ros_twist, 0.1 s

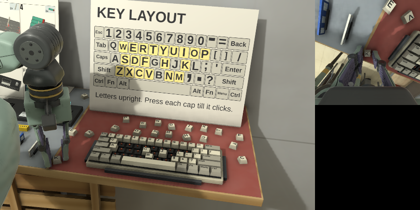R 470 -134 23, 0 0 -100, 24 -97 0, 24. Camera -89 -306 474, 86 -7 -50, -6 -100 4

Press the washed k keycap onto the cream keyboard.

twist: {linear: {x: 0.001, y: 0.000, z: -0.003}, angular: {x: 0.00, y: 0.00, z: 0.00}}
gripper: {position: 0.000}
